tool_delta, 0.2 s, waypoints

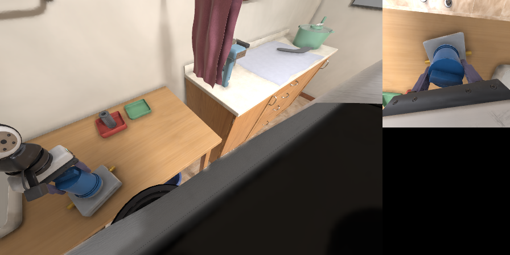R -370 418 119, 0 100 0, -58 0 -82, 69. Base. Camera 561, 0 79 62, 100 0 0

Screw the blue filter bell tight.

R499499500500500606490 B500500501
